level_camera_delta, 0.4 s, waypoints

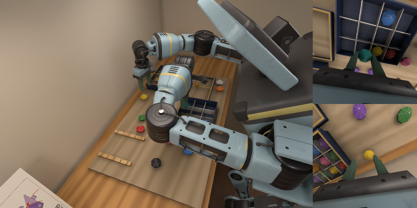R -110 596 855, 0 100 -1, -62 0 -79, 49. L 82 605 700, 1 100 0, -38 0 -92, 38. Base. Camera 693, -6 65 76, 100 9 0

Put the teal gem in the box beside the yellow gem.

R494500506501501501500 L506502508500499500499 B500500500
